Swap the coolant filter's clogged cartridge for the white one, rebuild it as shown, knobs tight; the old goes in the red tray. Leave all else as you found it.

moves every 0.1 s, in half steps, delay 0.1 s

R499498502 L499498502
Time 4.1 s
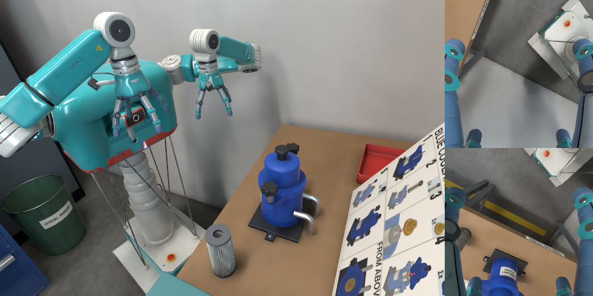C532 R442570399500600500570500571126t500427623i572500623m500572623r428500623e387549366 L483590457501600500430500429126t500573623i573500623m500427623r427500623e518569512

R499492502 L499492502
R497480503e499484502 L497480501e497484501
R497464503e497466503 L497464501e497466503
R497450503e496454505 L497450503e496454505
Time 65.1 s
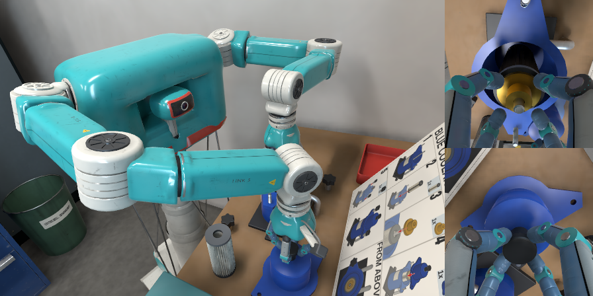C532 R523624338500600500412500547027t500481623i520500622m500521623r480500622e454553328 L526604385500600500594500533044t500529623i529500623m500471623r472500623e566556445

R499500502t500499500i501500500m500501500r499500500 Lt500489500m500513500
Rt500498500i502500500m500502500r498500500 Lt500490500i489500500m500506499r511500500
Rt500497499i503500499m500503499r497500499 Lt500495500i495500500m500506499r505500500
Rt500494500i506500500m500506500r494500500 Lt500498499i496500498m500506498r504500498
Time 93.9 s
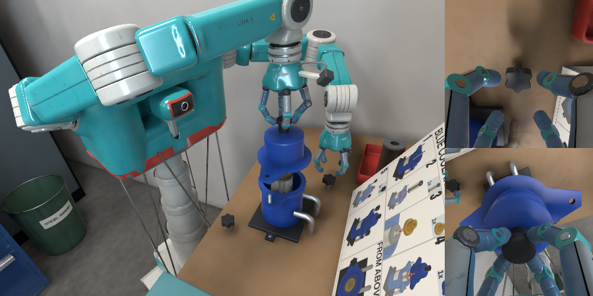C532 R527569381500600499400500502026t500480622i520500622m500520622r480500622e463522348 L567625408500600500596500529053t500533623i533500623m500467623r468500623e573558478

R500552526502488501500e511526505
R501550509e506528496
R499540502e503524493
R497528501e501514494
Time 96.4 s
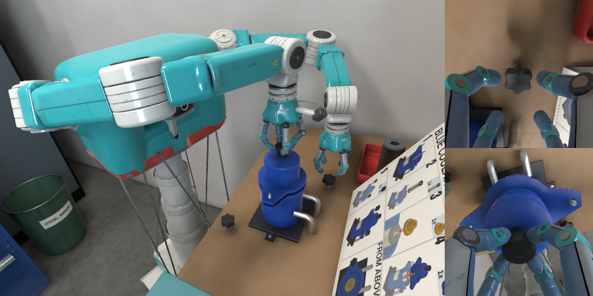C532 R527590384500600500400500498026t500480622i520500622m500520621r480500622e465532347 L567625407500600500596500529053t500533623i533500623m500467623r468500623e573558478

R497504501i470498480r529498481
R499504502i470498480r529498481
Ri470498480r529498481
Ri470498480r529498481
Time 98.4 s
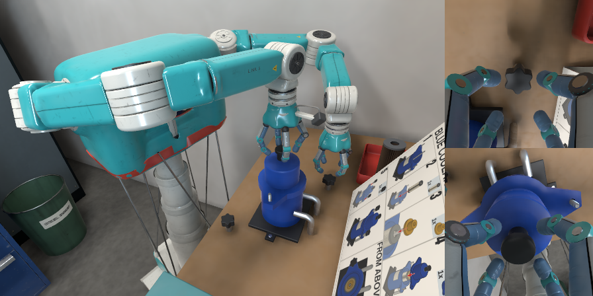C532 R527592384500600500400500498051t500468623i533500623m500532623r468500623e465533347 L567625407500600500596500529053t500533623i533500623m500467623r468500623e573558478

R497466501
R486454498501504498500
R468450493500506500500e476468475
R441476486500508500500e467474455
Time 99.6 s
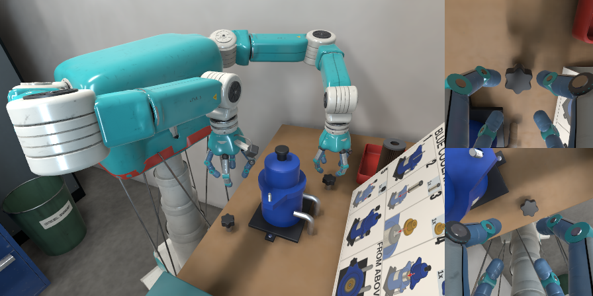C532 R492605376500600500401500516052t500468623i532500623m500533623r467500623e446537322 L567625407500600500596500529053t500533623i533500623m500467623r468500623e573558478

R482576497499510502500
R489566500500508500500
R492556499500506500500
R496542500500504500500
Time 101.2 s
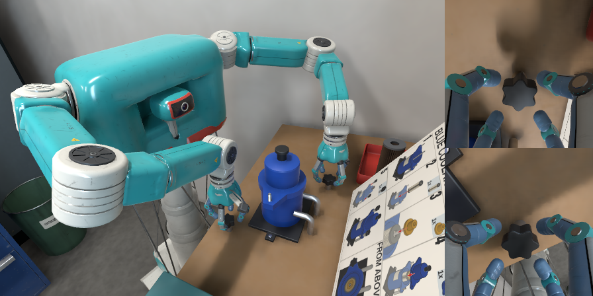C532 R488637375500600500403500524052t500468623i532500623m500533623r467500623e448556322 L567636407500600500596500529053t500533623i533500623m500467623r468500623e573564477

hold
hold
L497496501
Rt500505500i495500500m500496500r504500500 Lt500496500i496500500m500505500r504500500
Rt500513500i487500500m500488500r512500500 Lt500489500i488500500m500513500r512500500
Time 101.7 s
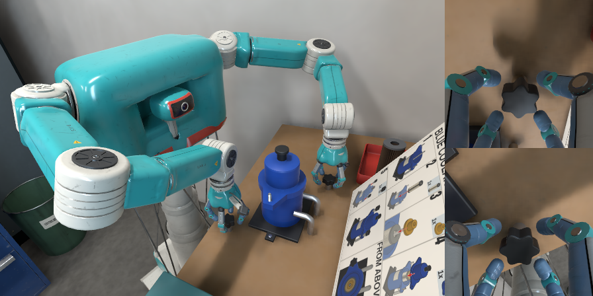C532 R488638375500600500403500524050t500468623i532500623m500532623r468500623e448556323 L567637407500600500596500529051t500532623i532500623m500467624r468500623e572564477

Rt500513500r512500500 Lt500489500i488500500r512500500
Rt500506500i494500500m500489500r511500500 Lt500491500r509500500
Rt500500499i499500499m500499500r506500500 Lt500495498i491500496m500509496r508500496
Rt500511495i484500493m500487494r512500494 Lt500487493i479500489m500520489r521500489
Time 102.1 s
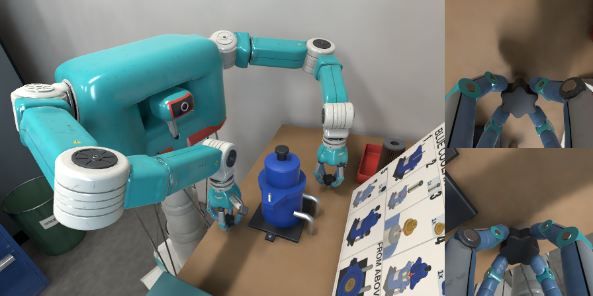C532 R488638375500600500403500524034t500476624i525500624m500524624r477500624e448556323 L567636407500600500596500529033t500524624i524500624m500477624r476500624e573564477

Rt500520490i472500485m500475487r524500487 Lt500478487i469500479m500531479r532500479
Rt500520490i472500485m500474486r525500486 Lt500478487i468500480
R499496502r524500487 L499494502i469500481
R499482502500498500500 L499482502m500529482
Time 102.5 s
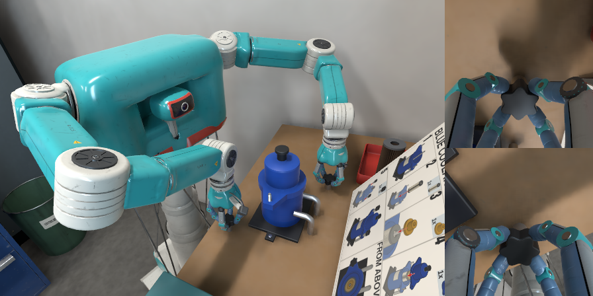C532 R488638375500600500403500524031t500479623i523500623m500523623r478500623e448556323 L567636407500600500596500529030t500522622i522500622m500479622r478500622e573564477

R500466500500496500500 L500464500
R502448501500492500500 L498446499500498500500
R504434500500488500500 L496432500500496500500e505460504
R511420496500484500500 L489416500500494500500
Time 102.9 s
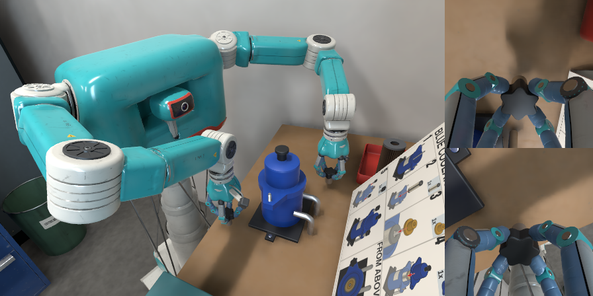C532 R489628375500600500402500519031t500479623i523500623m500523623r478500623e447550322 L566626407500600500595500531030t500522622i522500622m500479622r478500622e573559478

R518410495500482500500t500521489i470500483m501472484r527500484 L483404499500492500500
R528406490500480500500t500523488i468500481m501469482r530500482 L475400498500492500500
R540406487500480500500t500525486i465500478m501467479r532500479e504444511 L465400496500492500500
R548412484500480500500m501467479 L450406496500492500500
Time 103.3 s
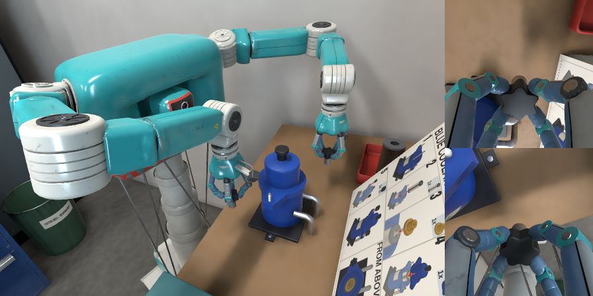C532 R495610372500600500400500505031t500479623i523500623m500523623r478500623e447538322 L561606407500600500593500536030t500522622i522500622m500479622r478500622e574549478

R555416482500480500500m501467479 L439412495500492500500
R555424482500480500500m501467479 L433426495501494503500
R555430482500482500500 L431438492501494503500
R551440483500484500500 L435446494500494500500
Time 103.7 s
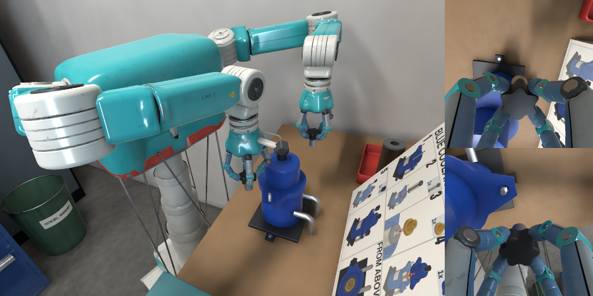C532 R507593368499600500400500490030t500479623i522500623m500523623r478500623e450531326 L547591405500600500591500541030t500522622i522500622m500479622r478500622e573542473

R543452486498486499500 L443456495500494500500
R534476491499488497500 L453482497
R525500491501490498500 L466506498500498500500
R513516495500494500500 L481518498500498500500
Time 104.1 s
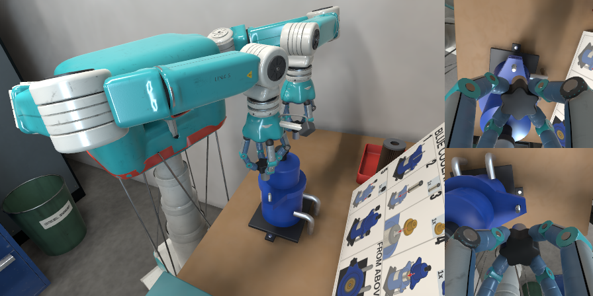C532 R515588365500600501402500481030t500479623i522500623m500523623r478500623e453531330 L538587405500600500590500543030t500522622i522500622m500479622r478500622e573540468

R505518498 L493520501
R499510502 L497512503
hold
R497498501
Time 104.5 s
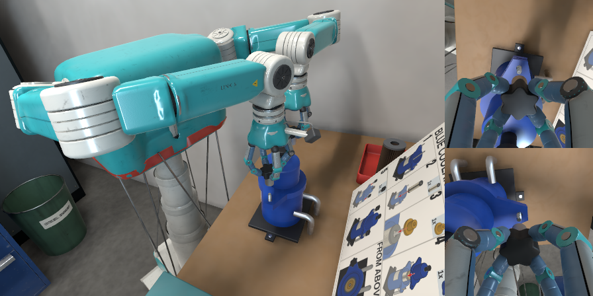C532 R516591365500600500402500480030t500479623i522500623m500523623r478500623e453532330 L537590405500600500590500544030t500522622i522500622m500479622r478500622e573541467

Rm501467479
Rm501467479
R499496502500498500500m501467479
R499498502m501467479e499494502 L500498500
R499500502m501467479 L500502500
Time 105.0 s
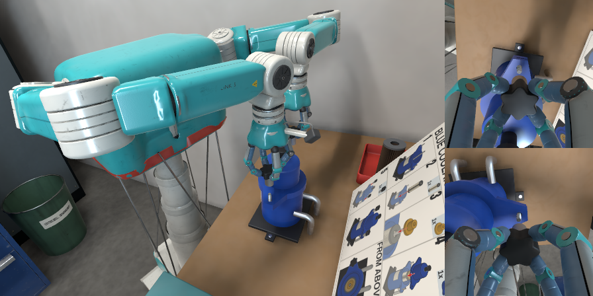C532 R516591365500600500402500479030t500479623i522500623m500523623r478500623e454532330 L537590405500600500590500544030t500522622i522500622m500479622r478500622e573541467

R499504502m502467479 L497504501
R499506502m502467479 L497506501
R498508504m502467479 L497508501i470501481r531501481
R499508502m502467479 L499508502i470501481r531501481
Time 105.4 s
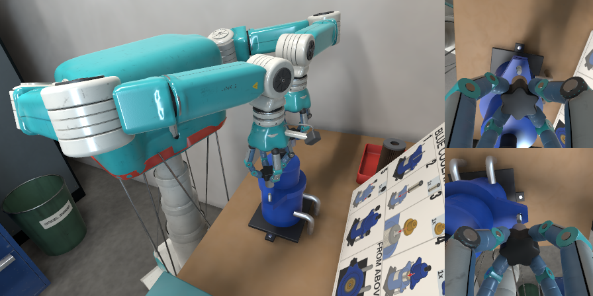C532 R516593365500600500402500479030t500479623i522500623m500523623r478500623e454533330 L537591404500600500590500544030t500522622i522500622m500479622r478500622e573542467

R497508501m502467479 L499508502i470501481r531501481
R497508501m502467479 L499508502i470501481r531501481
R499508502m502467479 L497508501i470501481m499529483r531501481
R499510502m502467479 L499506502i470501481m499529483r531501481
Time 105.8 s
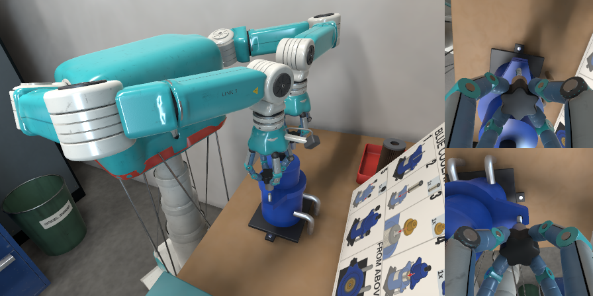C532 R516595365500600500402500479030t500479623i522500623m500523623r478500623e454534330 L537594404500600500590500544030t500522622i522500622m500479622r478500622e573544467

R498508499m502467479 L499506502i470501481m499529483r531501481
R497508501m502467479 L499508502i470502481m499529482r531502481
R499508502m502467479 L497508501i470502481m499529482r531502481
R499508502m502467479 L497508501i470502481m499529482r531502481
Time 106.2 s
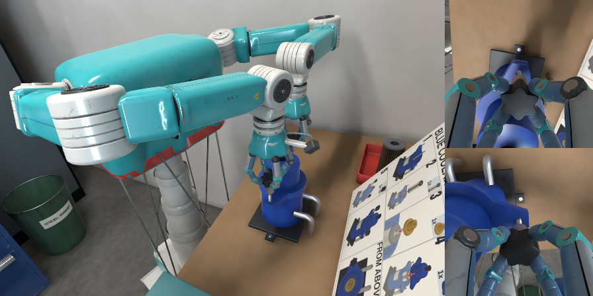C532 R516598365500600500402500479030t500479623i522500623m500523623r478500623e454536330 L537596404500600500590500544030t500522622i522500622m500479622r478500622e573545467

R499508502m502467479 L499508502i470502481m499529483r531502481
R497508501m502467479 L499508502i470502481m499529483r531502481
R497508501500498500500m502467479 L499508502i470502481m499529483r531502481
R499508502500494500500m502467479 L497506501i470502482m499529483r531502481
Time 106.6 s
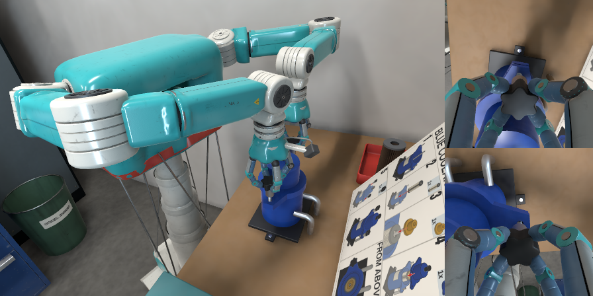C532 R516600365500600500402500479030t500479623i522500623m500523623r478500623e454537330 L537598404500600500590500544030t500522622i522500622m500479622r478500622e573546467

R499508502500492500500m502467479 L497506501i470502482m499529483r531502481
R499508502500490500500m502467478 L499508502i470502481m499529483r531502481
R499506502500492500500m502467478 L499508502i470502481m499529483r531502481
Rm502467479 L499508502i470502481m499529483r531502481
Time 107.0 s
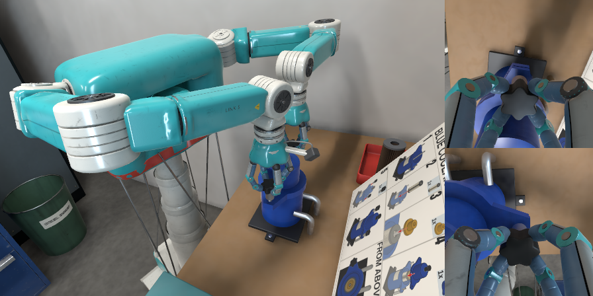C532 R516603365499600500404500473030t500479623i522500623m500523623r478500623e455539330 L537601404500600500590500544030t500522622i522500622m500479622r478500622e573548467

Rm502467479 L497506501i470502481m499529483r531502481
Rm503467479r532499479 Li470502481m499529483r531502481
Rm503467479r532499479 Li470502482m499529483r531502481
Rm503467479r532499479 Li470502482m499529483r531502481
Rm503467479r532499479 Li470502482m499529483r531502481
Rm503467479r532499479 L499498502500524500500i470502482m499529483r531502481e501494503
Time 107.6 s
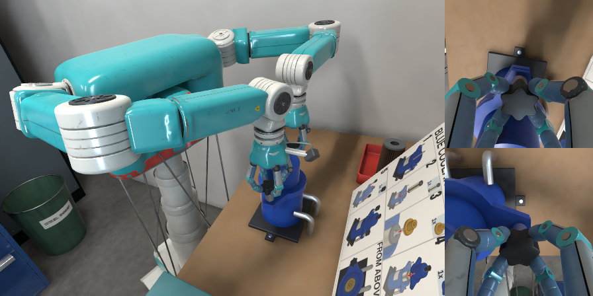C532 R516603365499600500404500473030t500479623i522500623m500523623r478500623e455539330 L537602404500600500590500544030t500522622i522500622m500479622r478500622e573548467

Rm503467479r532499479 L500494500500568500500i470502482m499529483r531502481
R497496501498524499500i466499478m503467479r532499479 L500494500500602500500i470502482m499529483r531502481
R497494501498568499500i466499478m503467479r532499479e499486502 L500494500500614500500i470502482m499529483r531502481
R497494501500602500500i466499478m503467479r532499479 L498494499500614500500i470502481m499529483r531502481
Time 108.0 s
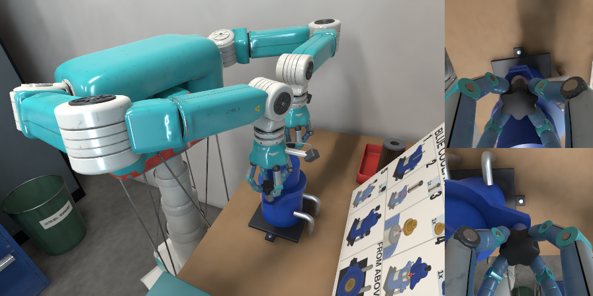C532 R516603365500600500401500486030t500479623i522500623m500523623r478500623e455538330 L537602404500600500600500492030t500522622i522500622m500479622r478500622e573548467

R497494501500612500500i466499478m503467479r532499479 L498494499498612499500i470502482m499529483r531502481
R497494501500612500500i465499478m503467479r532499479e499486502 L498494499498612499500i470502482m499529483r531502481
R497494503500614500500i466499478m503467479r532499479 L498494499498614499500i470502482m499529483r530502481
R497494503500614500500i466499478m503467479r532499479 L498494499500614500500i470502482m499529483r531502481
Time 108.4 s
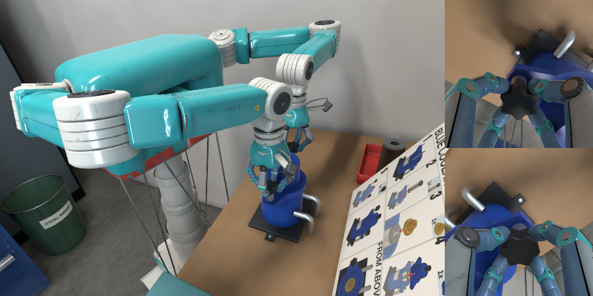C532 R516603365500600500422500562030t500479623i522500623m500523623r478500623e455535330 L537602405500600500561500421030t500522622i522500622m500478622r478500622e573548467

R497494503500614500500i466499478m503467479r532499479e500484504 L498494499500614500500i470502482m499529483r531502481
R497494503500614500500i465499478m503467479r532499479 L498494499499614502500i470502482m499529483r531502481
R497494503500612500500i465499478m503467479r532499479 L498494499497614501500i470502482m499529483r531502481
R498494504500612500500i465499478m503467479r532499479e501482507 L498494499498614499500i470502482m499529483r531502481
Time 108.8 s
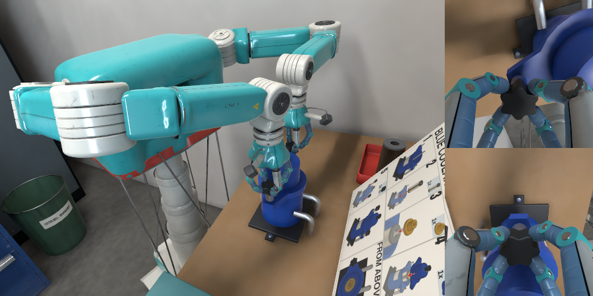C532 R516603365500600500494500600030t500479623i522500623m500523623r478500623e454533331 L537602405500600501482500402030t500522622i522500622m500478622r478500622e573549467

R498494504500614500500i465499478m503467479r532499479 L498494499498614499500i470502482m499529483r531502481
R498494504500614500500i465499478m503467479r532499479 L498494499499614502500i470502482m499529483r531502481
R498494504500614500500i466499478m503467479r532499479e501484507 L498494499499614502500i470502482m499529483r531502481e500494500
R498494504500614500500i465499478m503467479r532499479 L497494501500614500500i470503482m499529483r531502481
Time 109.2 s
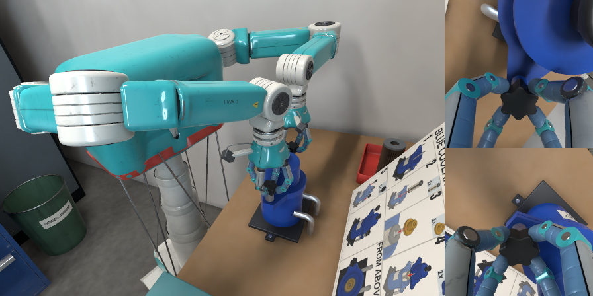C532 R516603365500600500570500571030t500479623i522500623m500523623r478500623e455529332 L537602404500600500415500448030t500522622i522500622m500478622r478500622e573548467

R498494504500612500500i465499478m503467479r532499479e502480510 L497494501498614499500i470503482m499529483r531502481
R499494502500614500500i465499478m503467479r532499479 L497494501499614502500i470503482m499529483r531503481
R499494502500614500500i465499478m503467479r532499479 L497494501499614502500i470503482m499529483r531503481
R499494502500614500500i465499477m503467479r532499479e502480512 L497494501500614500500i470503482m499529483r531503481
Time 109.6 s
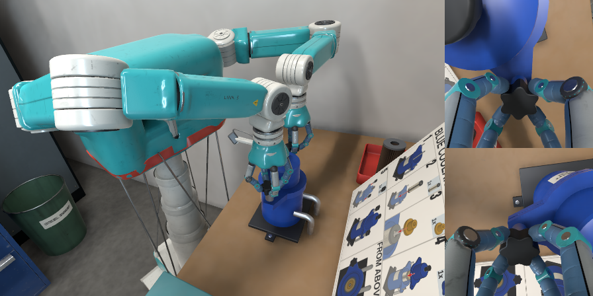C532 R516603365500600500600500495030t500479623i522500623m500523623r478500623e455526334 L537602404500600500404500529030t500522622i522500622m500479622r478500622e573548467

R499494502500614500500i465499477m503467479r532499479 L497494501500614500500i470503482m499529483r531503481
R499494502500614500500i465499477m503467479r532499479e503476514 L497494501500614500500i470503482m499529483r531503481
R499494502500612500500i465499477m503467479r532499479 L497494501500614500500i470503482m499529483r531503481
R499494502498612499500i465499477m503467479r532499479 L497494501500614500500i470503482m499529483r531503481
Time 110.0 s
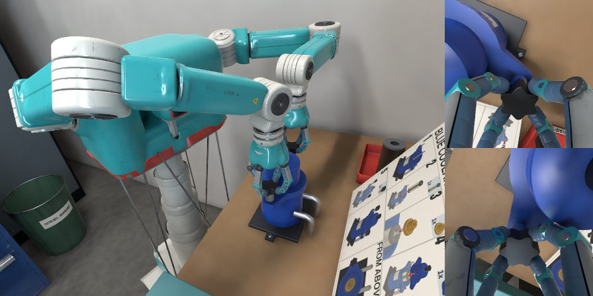C532 R516603365500600500563500422030t500479623i522500623m500523623r478500623e456521337 L537602404500600500458500591030t500522622i522500622m500479622r478500622e573549467

R499494502498612499500t501524486i465499477m503467479r532499479e504474521 L497494501500612500500i470503482m499529483r531503481
R499494502500614500500t501524486i465499477m503467479r532499479 L497494501500588500500i470503482m498529483r531503481
R498494499500614500500t501524486i465499477m503467479r532499479 L497494501500544500500i470503481m498528483r531503480
R498494499500590500500t501524486i465499477m503467479r532499479e501478518 Li470503482m498529483r531503481
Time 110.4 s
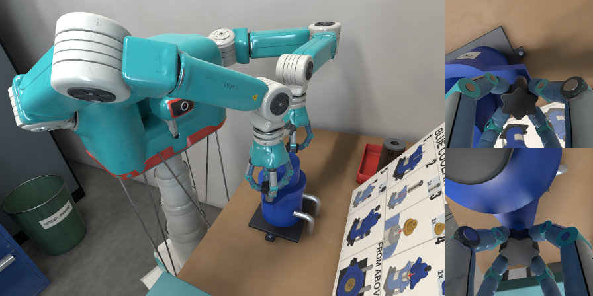C532 R516603365500600500485500401030t500479623i522500623m500523623r478500623e456517341 L537602404500600500526500597030t500522622i522500622m500479622r478500622e573549467

R497494501500546500500i465499477m503467479r532499479 L499494502500502500500i470503481m498528483r531503480
Ri465499477m504467479r532499479 Li470503481m498528483r531503480
Rt501524486i465499477m504467479r532499479 Li470503481m498529483r531503480
Rt501524486i465499477m504467479r531499480 Li470503481m498528483r531503480
